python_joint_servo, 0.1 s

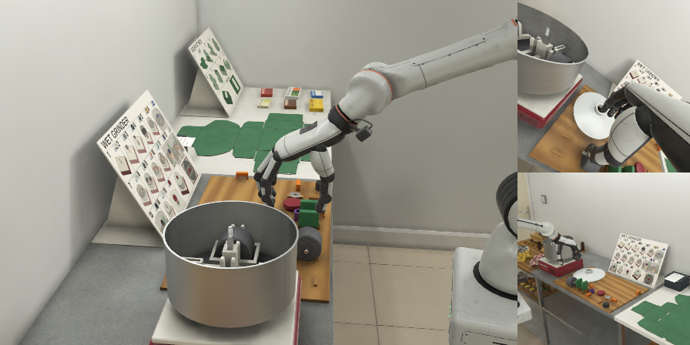R joints -7 -16 129 -4 32 -13, 530 88 956, 4 0 -100, 98 17 4, 86, tips 21 13 177, 30 120 178, 6 120 178, -18 121 173, -39 123 155. Torso joints 398. Base. Camera 266 1207 1541, 27 -87 -41, -95 -30 1
arm.servo_j([-0.126, -0.273, 2.254, -0.077, 0.550, -0.235])
arm.gripper.move(0.086)
arm.move_thumb(0.021, 0.013, 0.177)
arm.move_index(0.030, 0.120, 0.178)
arm.move_middle(0.006, 0.120, 0.178)
arm.move_ring(-0.018, 0.121, 0.173)
arm.move_little(-0.039, 0.123, 0.155)
torso.move(0.398)
base.move(0.000, 0.000, 0.000)

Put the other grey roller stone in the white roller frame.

arm.servo_j([0.007, -0.255, 2.337, 0.222, 0.484, -0.563])
arm.move_thumb(0.021, 0.013, 0.176)
arm.move_ring(-0.018, 0.120, 0.173)
